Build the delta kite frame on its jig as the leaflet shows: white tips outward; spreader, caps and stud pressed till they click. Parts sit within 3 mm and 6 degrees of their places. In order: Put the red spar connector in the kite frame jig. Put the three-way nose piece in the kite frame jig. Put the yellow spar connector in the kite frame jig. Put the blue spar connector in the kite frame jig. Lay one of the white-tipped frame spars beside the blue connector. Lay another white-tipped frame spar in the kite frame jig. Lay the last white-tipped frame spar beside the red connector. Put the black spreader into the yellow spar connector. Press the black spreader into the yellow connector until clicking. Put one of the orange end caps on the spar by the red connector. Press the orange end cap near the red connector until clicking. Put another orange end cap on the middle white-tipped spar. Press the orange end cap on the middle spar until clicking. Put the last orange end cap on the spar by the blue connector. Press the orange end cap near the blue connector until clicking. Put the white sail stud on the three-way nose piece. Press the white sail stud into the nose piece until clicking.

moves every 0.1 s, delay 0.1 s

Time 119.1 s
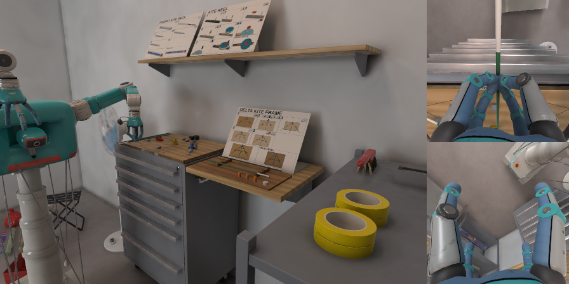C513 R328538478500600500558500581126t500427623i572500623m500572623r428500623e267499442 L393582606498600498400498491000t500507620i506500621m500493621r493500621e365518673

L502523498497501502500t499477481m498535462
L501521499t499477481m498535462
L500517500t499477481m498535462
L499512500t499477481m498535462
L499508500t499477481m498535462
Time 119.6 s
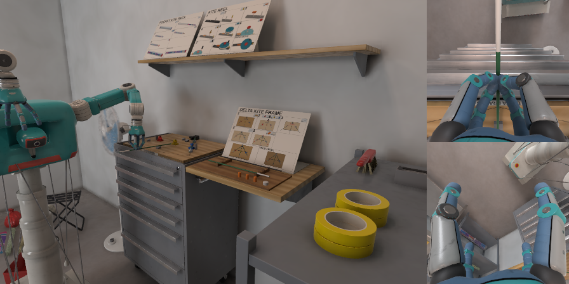C513 R328538478500600500558500581126t500427623i572500623m500572623r428500623e267499442 L394593604495600495400495492000t500507620i506500621m500493621r493500621e368520671

Lt499477481m498535462
Lt499478482i466500468m498534464r534500468
Lt499477481i466500466m498534463r535500467
Lt499477480i465500465m498535461r535500465
L500500501t499476479i464500463m498535460r536500464
L501500503t499476479m498536459r536500463
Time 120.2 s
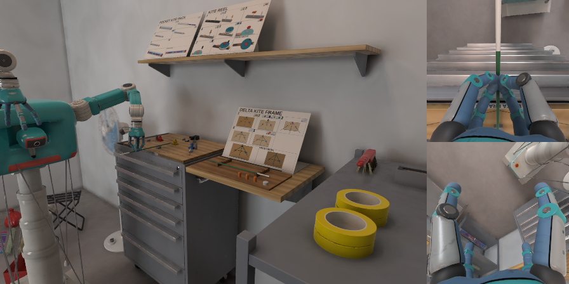C513 R328538478500600500558500581126t500427623i572500623m500572623r428500623e267499442 L394595604496600495400495492000t500507620i506500621m500493621r493500621e368521670

L503500505t499475478i463500461m498536458r537500462
L505500507t499475478m498536458
L505501507t499475478m498536458
L505500507t499475478m498536458
L505499506t499475478m498536458
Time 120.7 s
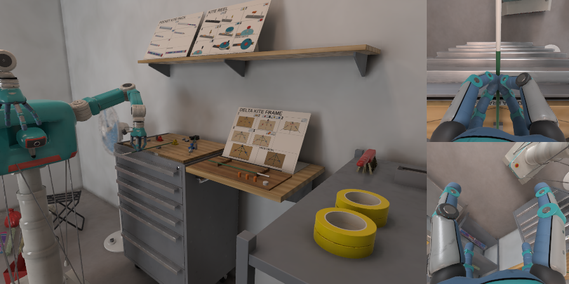C513 R328538478500600500558500581126t500427623i572500623m500572623r428500623e267499442 L396595607496600495400495492000t500507620i506500621m500493621r493500621e367521671

L504499505t499475478m498536458r536500463
L503500504t499475478m498536458
Lt499475478m498536458
L500499501t499475478m498536458
Lt499475478m498536458
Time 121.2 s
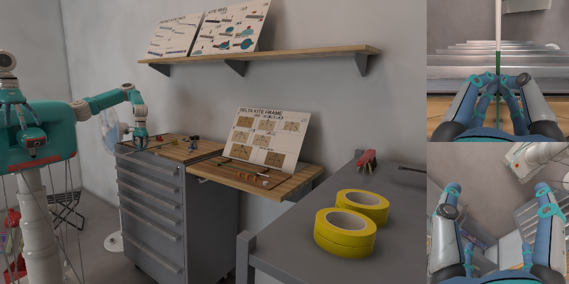C513 R328538478500600500558500581126t500427623i572500623m500572623r428500623e267499442 L398595609496600495400495492000t500507620i506500621m500493621r493500620e366520672

Lt499475478m498536458
Lt499475478m498536458
L498499499t499475478m498536458
L496499496t499475478m498536458
L494500494t499475478m498536458
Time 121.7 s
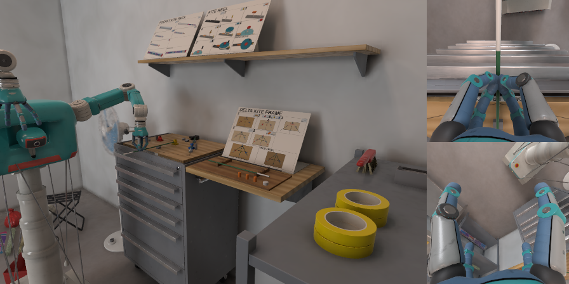C513 R328538478500600500558500581126t500427623i572500623m500572623r428500623e267499442 L398595609496600495400495492000t500507620i506500621m500493621r493500621e366520672

L493500493t499475478m498536458
L494499494t499475478m498536458
L495499496t499475478m498536458
L497499498t499475478m498536458r536500464
Lt499475478m498536458
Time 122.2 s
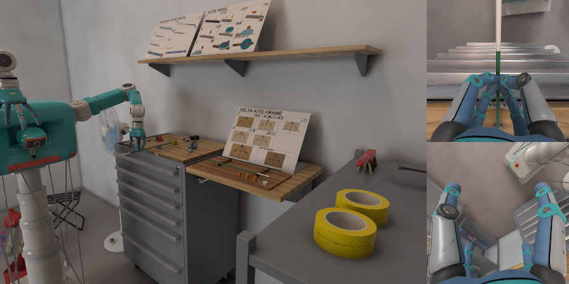C513 R328538478500600500558500581126t500427623i572500623m500572623r428500623e267499442 L395595606496600495400495492000t500507620i506500621m500493621r493500621e368521671

Lt499475478m498536458
Lt499475478m498536458
Lt499475478m498536458
L502500502499499501500t499475478m498536458
L504500505t499475478m498536458
L505499507t499475478m498536458
L505499507t499475478m498536458
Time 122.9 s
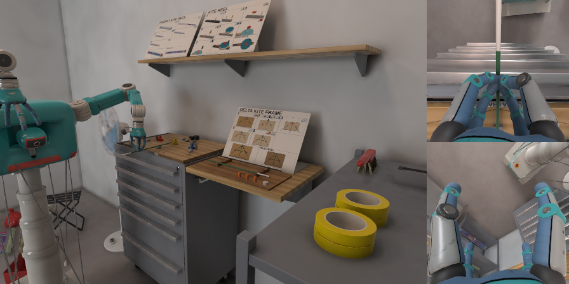C513 R328538478500600500558500581126t500427623i572500623m500572623r428500623e267499442 L396595606495600495401495491000t500507620i506500621m500493621r493500620e367521671

L505500506t499475478m498536458
L504500505t499475478m498536458
Lt499475477m498536458
Lt499475478m498536458
Lt499475478m498536458
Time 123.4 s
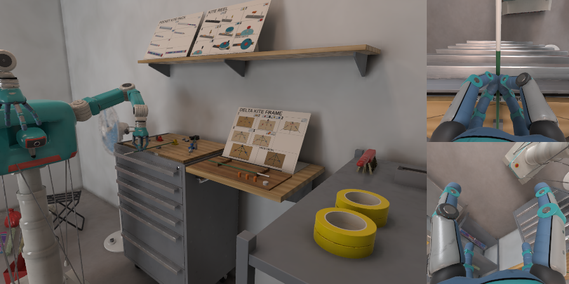C513 R328538478500600500558500581126t500427623i572500623m500572623r428500623e267499442 L398595609495600495401495491000t500507620i506500621m500493621r493500620e366520672

Lt499475478m498536458r536500465
L500500501t499475478m498536458
L502499504t499475478m498536458
L505499507t499475478m498536458
L510499512t499475478i463500460m498536458
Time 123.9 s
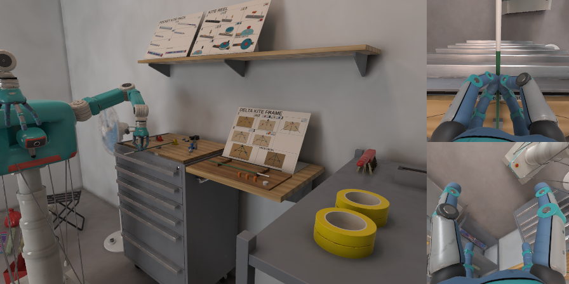C513 R328538478500600500558500581126t500427623i572500623m500572623r428500623e267499442 L399595610495600495401495491000t500507620i506500621m500493621r493500621e366520672

L515499518499500501500t499475478m498536458
L519499523t499475477m498536458
L522499526498500501500t499475477m498536458
L521499525t499475477m498536458
L518499522t499475477m498536458
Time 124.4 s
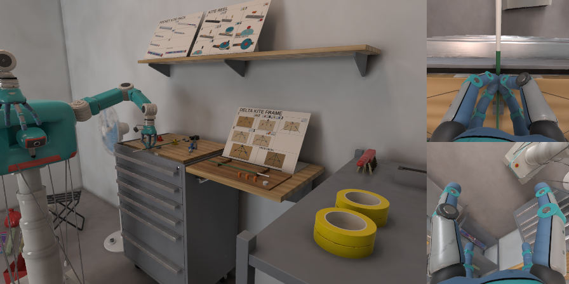C513 R328538478500600500558500581126t500427623i572500623m500572623r428500623e267499442 L408595621494600493401494491000t500507620i506500621m500493620r493500620e364520674

L513498516t499475477m498536458
L508499510t499480484i469500472m498531470r529500476
L504499505t500493495i488500492m499513492r512500493
Lt500501500i501500500m500499500r499500500
Lt500502500i502500500m500498500r498500500
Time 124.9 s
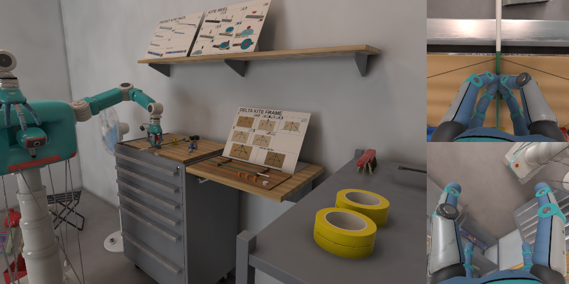C513 R328538478500600500558500581126t500427623i572500623m500572623r428500623e267499442 L413595627494600493401494491001t500507621i507500622m500493621r493500621e363520675

Lt500503500i503500500m500497500r497500500
Lt500504500i503500500m500497500r497500500
Lt500502500m500497500
L499499500i502500500r498500500
Lm500498500
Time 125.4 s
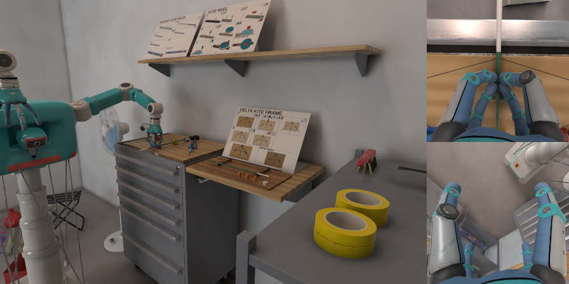C513 R328538478500600500558500581126t500427623i572500623m500572623r428500623e267499442 L413595627494600493401493491009t500512621i511500622m500489621r488500621e363520675

Lm500499500
hold
L498496498
L496492496m500501500
L492487492501500499500t500502501i503500501m500499501r498500501
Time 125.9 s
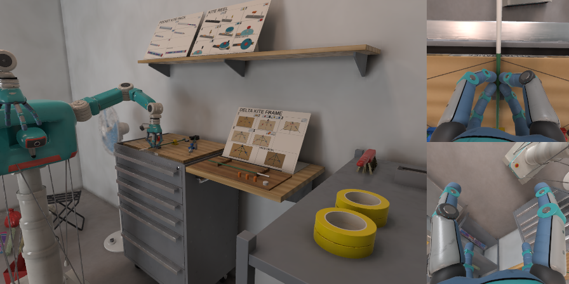C513 R328538478500600500558500581126t500427623i572500623m500572623r428500623e267499442 L413594626494600493401493491010t500511621i512500622m500488621r488500621e363520675

L487484487t500504502i504500501m500497502r497500502
L482485480502501499500t500504502i504500501m500496502r496500502
L478487476502501498500t500499501i497500500m500501501r501500501
L475489472502500498500t500498499i494500498m500505498r505500498
L474490472503500498500t500486493i479500488m500521488r521500488
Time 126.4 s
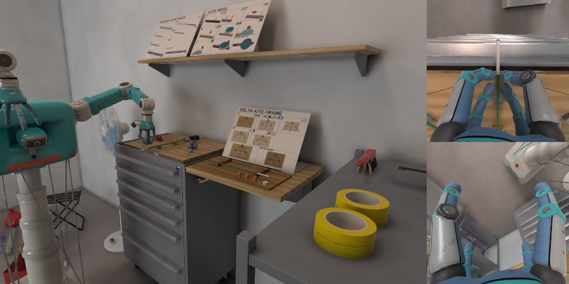C513 R328538478500600500558500581126t500427623i572500623m500572623r428500623e267499442 L404587616497600496400497492015t500514623i514500623m500486623r486500623e362519675

L478491476502500498500t500498499i496500498m500505498r504500498
L482493481502500498500t500489494i485500490m500516490r515500490
L487495486t500503503i505500504m500496504r495500504
L492496492t500503502i502500502m500498501r497500502
L496497496t500503503i505500504m500496503r496500504
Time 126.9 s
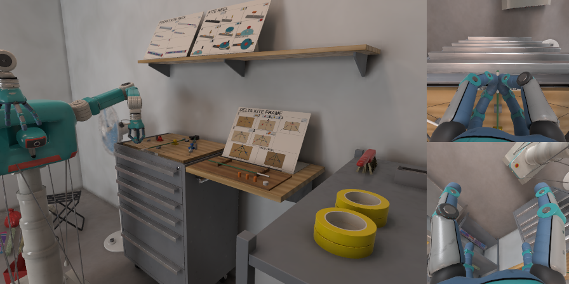C513 R328538478500600500558500581126t500427623i572500623m500572623r428500623e267499442 L395584605500600500400500492005t500509621i508500621m500491621r492500621e366519671

Lt500497499i496500498m500505498r504500499
Lt500501501i501500501m500499501r498500501
Lt500501501i502500501m500498501r498500501
L500500501
L499504500
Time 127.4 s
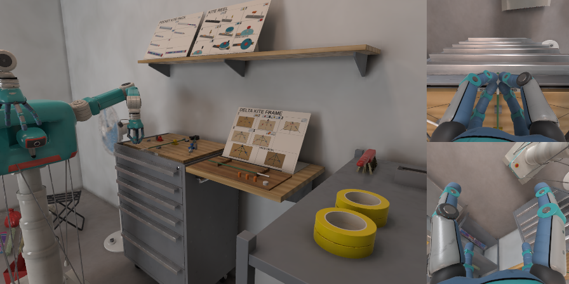C513 R328538478500600500558500581126t500427623i572500623m500572623r428500623e267499442 L394584604500600500400500492008t500511623i510500623m500490623r490500623e367519671

L497508499500501499500
L495515498
L495520498
L497521500
L501518502500501500500
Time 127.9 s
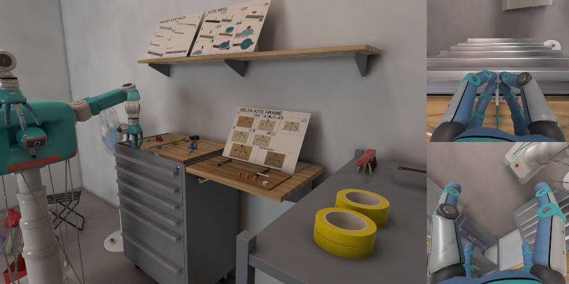C513 R328538478500600500558500581126t500427623i572500623m500572623r428500623e267499442 L393591604501600500400500493009t500511624i511500623m500489623r489500623e368520670

L506510508
L510502513
L512499515
L512499515
L512499515
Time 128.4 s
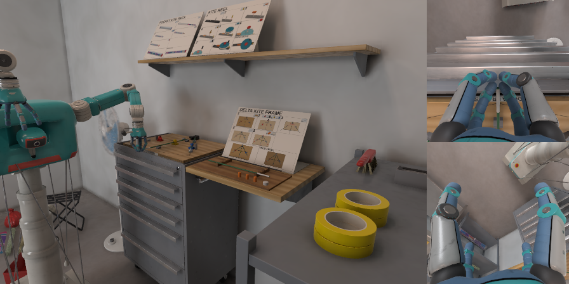C513 R328538478500600500558500581126t500427623i572500623m500572623r428500623e267499442 L397596609500600500400500493009t500511624i511500623m500489623r489500623e367521671

L511499513
L508498510
L506498508
L506499508
L506499508
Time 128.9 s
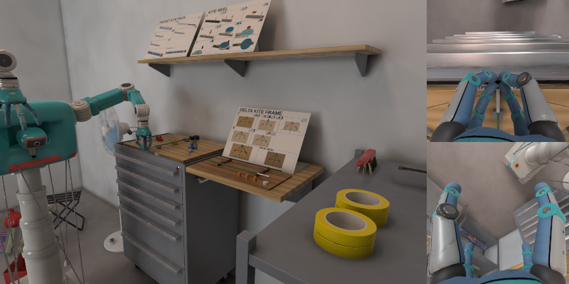C513 R328538478500600500558500581126t500427623i572500623m500572623r428500623e267499442 L402595615500600500400500493009t500511624i511500623m500489623r489500623e365520673

L507499508
L507499509
L507499509
L505498507
L501496502
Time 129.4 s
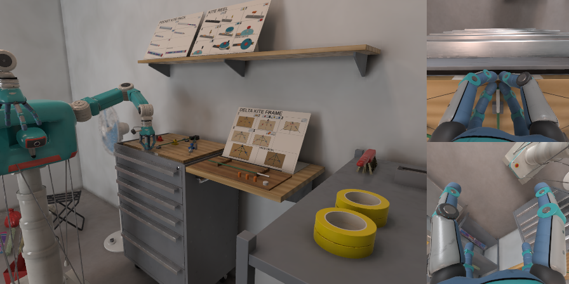C513 R328538478500600500558500581126t500427623i572500623m500572623r428500623e267499442 L406596619500600500400500493009t500511624i511500623m500489623r489500623e364520674

L496493497
L495486495
L496480495
L497476497
L498475500
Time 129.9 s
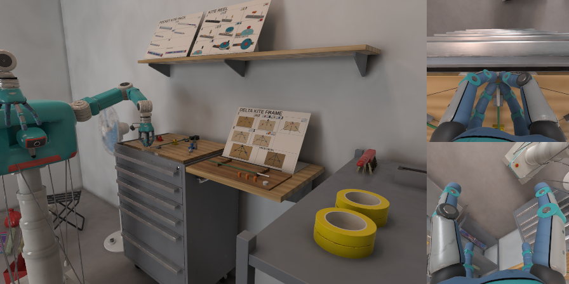C513 R328538478500600500558500581126t500427623i572500623m500572623r428500623e267499442 L405589618501600500400501493009t500511624i511500623m500489623r489500623e363519674

L499480501
L500487500
L500493500
L500497500
hold
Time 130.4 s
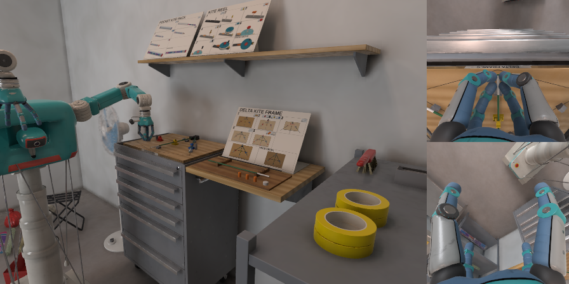C513 R328538478500600500558500581126t500427623i572500623m500572623r428500623e267499442 L405582618500600500400500493009t500511624i511500623m500489623r489500623e361518675

hold
hold
B504500500
B511500500
B518500500
B526500500
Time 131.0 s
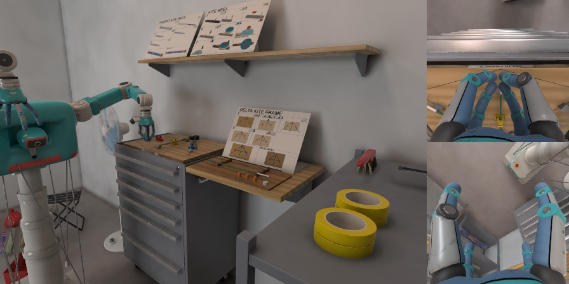C513 R330538476500600500558500581126t500427623i572500623m500572623r428500623e269499441 L407582616501600500400501493009t500511624i511500623m500489623r489500623e363518674

B534500500
B540500500
B546500501
B552500501
B558500501
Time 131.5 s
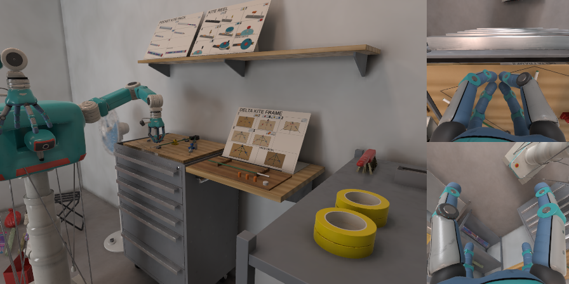C513 R348538464500600500558500581126t500427623i572500623m500572623r428500623e284499430 L425582604501600500400501493009t500511624i511500623m500489623r489500623e379518662

B562500501
B566500501
B568500501
B570500502
B571500502
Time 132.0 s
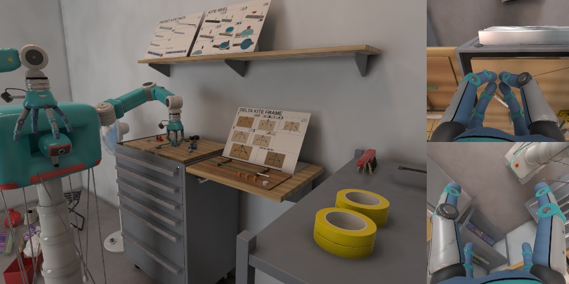C513 R377538443500600500558500581126t500427623i572500623m500572623r428500623e313499410 L454582583500600500400500493009t500511624i511500623m500489623r489500623e407518642

B571501502
B569501502
B568501499
B565501498
B562500498
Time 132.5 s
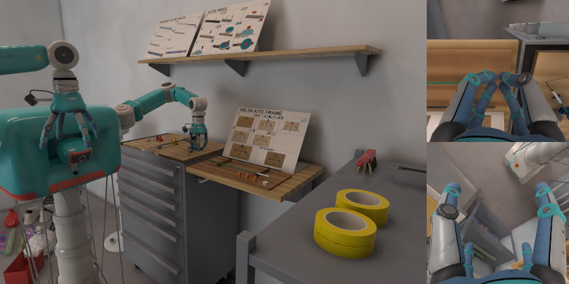C513 R409538421500600500558500582126t500427623i572500623m500572623r428500623e345499388 L484582562500600500400500493009t500511624i511500623m500489623r489500623e437518621

B557500498
B552500498
B546500498
B540500498
B533500498
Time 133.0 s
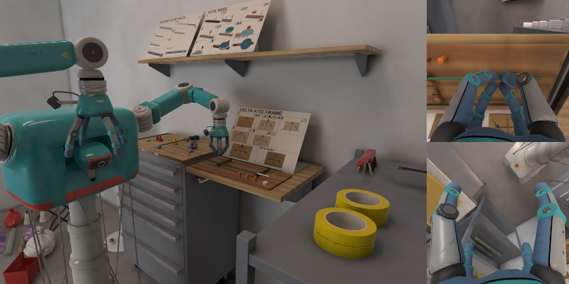C513 R432538405500600500558500582126t500427623i572500623m500572623r428500623e369499370 L508582545500600500400500493009t500511624i511500623m500489623r489500623e462518604

B526500499
B518500499
B510500499
hold
L498498502
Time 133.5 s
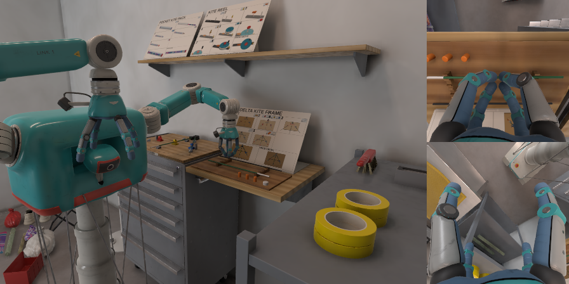C513 R441538399500600500558500582126t500427623i572500623m500572623r428500623e379499363 L517582539500600500400500493009t500511624i511500623m500489623r489500623e472518596

hold
hold
hold
hold
hold
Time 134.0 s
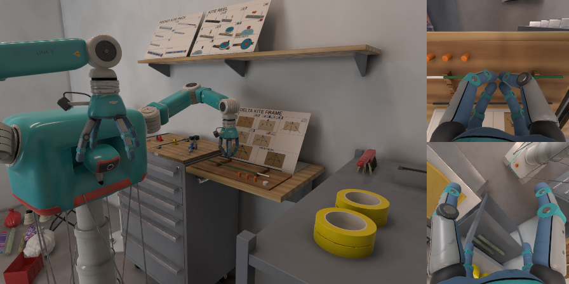C513 R441538399500600500558500582126t500427623i572500623m500572623r428500623e379499363 L517582539500600500400500493009t500511624i511500623m500489623r489500623e473518596

L500499500500498500500t500506500i506500500m500494500r494500500
L502499499500495500500
L505498499500490500500
L507498499500486500500
L509498498500482500500
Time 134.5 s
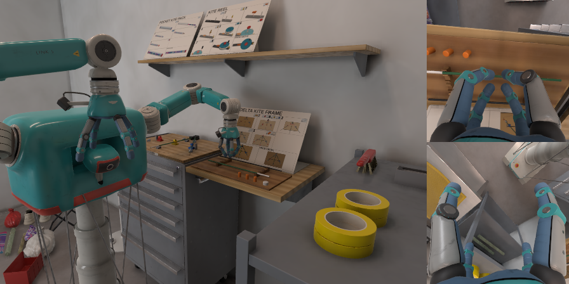C513 R440538399500600500558500582126t500427623i572500623m500572623r428500623e379499363 L518582539500600500402500482020t500517624i516500623m500483623r484500623e473518596

L511498496500477500500
L513499496500474500500
L514500496500472500500
L515500496500470499500
L515501496500470499500
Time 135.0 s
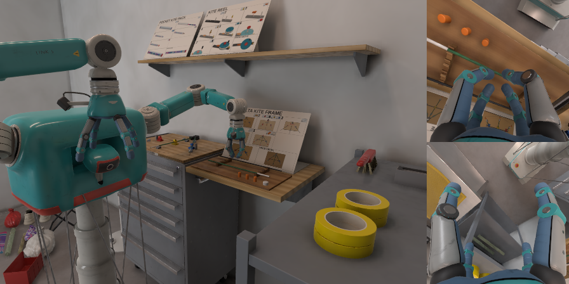C513 R440538399500600500558500582126t500427623i572500623m500572623r428500623e379499363 L525582537500600500421500439021t500517624i517500623m500483623r483500623e478520592

L515502496500471500500
L515502496500471500500
L514503496500470500500
L514503496500470500500
L513504496501473500500
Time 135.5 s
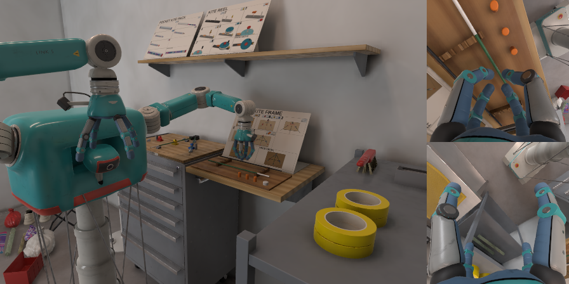C513 R440538399500600500558500582126t500427623i572500623m500572623r428500623e379499363 L533584534500600500465500406021t500517624i517500623m500483623r483500623e484523588

L512504496501476499500
L510503497500480499500
L507502498500484500500
L505502499500489500500e503497495
L503501500500493499500e501498498
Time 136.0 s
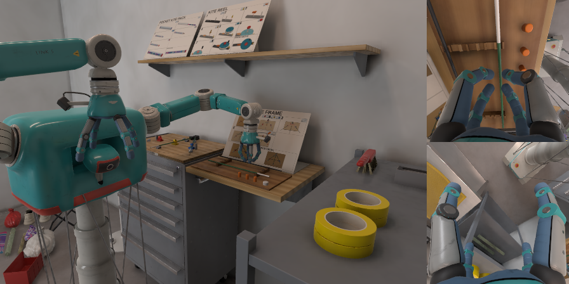C513 R440538399500600500558500582126t500427623i572500623m500572623r428500623e379499363 L539586533499600500503500400021t500517624i517500623m500483623r483500623e488525584

hold
L499499501500499500500
hold
hold
L499502499
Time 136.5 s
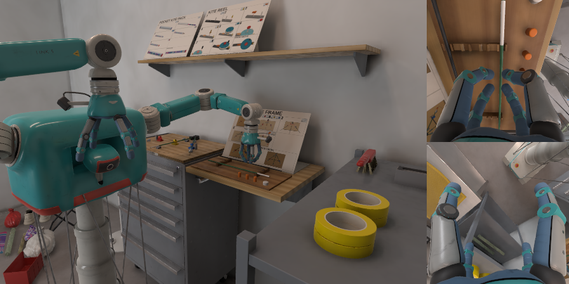C513 R440538399500600500558500582126t500427623i572500623m500572623r428500623e379499363 L540586533500600500508500400021t500517624i517500623m500483623r483500623e489525583

L498505499
L496511499500501500500
L496515499
L496517499
L498516500499500500500
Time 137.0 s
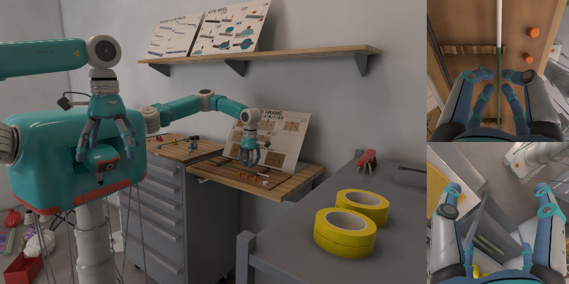C513 R440538399500600500558500582126t500427623i572500623m500572623r428500623e379499363 L539592532500600500507500400021t500517624i517500623m500483623r483500623e489526583

L499512500
L499507501
L499503500
hold
hold
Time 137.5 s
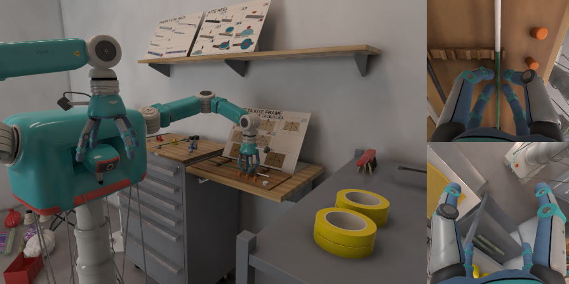C513 R440538399500600500558500582126t500427623i572500623m500572623r428500623e379499363 L538598532500600500507500400021t500517624i517500623m500483623r483500623e490527583

Lt500495500i496500500m500504500r504500500
Lt500494500i495500500m500505500r505500500
Lt500494500i495500500m500505500r505500500
Lt500494500i494500500m500505500r505500500
Lt500497500i494500500m500505500r505500500
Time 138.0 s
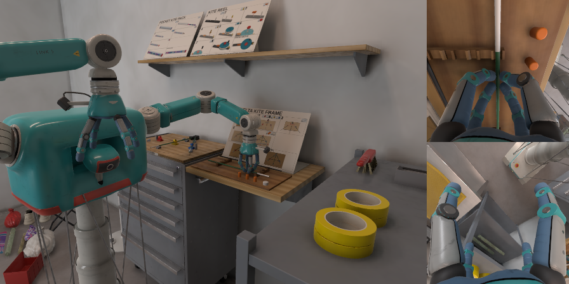C513 R441538399500600500558500582126t500427623i572500623m500572623r428500623e379499363 L538598532500600500507500400011t500512624i513500624m500487623r487500623e490527583

Lt500499499i499500499m500501500r506500500
Lt500491495i488500493m500511494r511500494
Lt500478485i471500478m500528479r528500479
Lt500469475i460500461m500539461r538500460
hold
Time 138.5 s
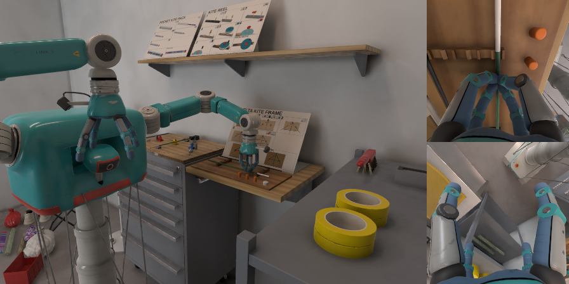C513 R440538399500600500558500582126t500427623i572500623m500572623r428500623e379499363 L538597532500600500508500400000t500506621i508500622m500492622r493500622e490527583

L500499500t500475479i465500466m500534466r534500466
L500497500
L500494500m500534467
L499491500
L499491501
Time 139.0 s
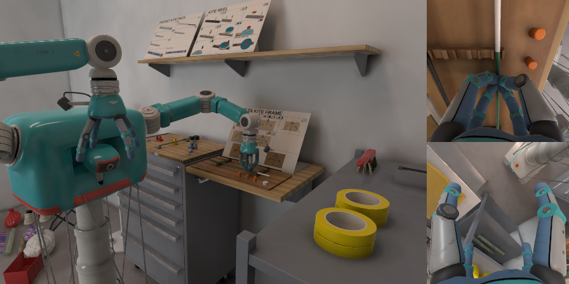C513 R441538399500600500558500582126t500427623i572500623m500572623r428500623e379499363 L539596532500600500507500400000t500505621i507500622m500493622r493500621e490527583

hold
hold
hold
L500495500
L500491500
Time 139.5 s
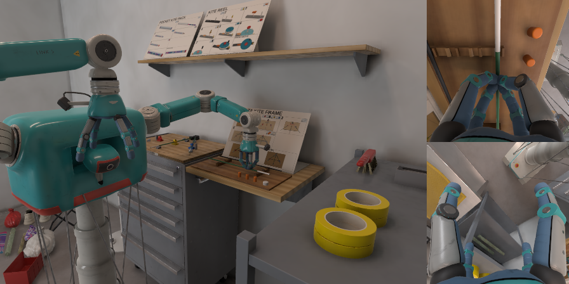C513 R441538399500600500558500582126t500427623i572500623m500572623r428500623e379499363 L539595532500600500507500400000t500505621i507500622m500493622r493500621e489527583

L499485500
L499480500
L499477501
L500478501
L500483500
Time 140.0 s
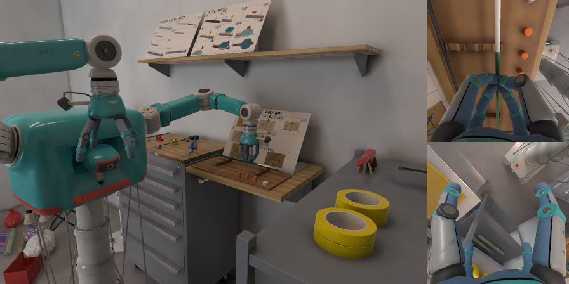C513 R441538399500600500558500582126t500427623i572500623m500572623r428500623e379499363 L539585532500600499507499400000t500505621i507500622m500493622r493500621e488525584

L499489500
L499494500
hold
hold
hold
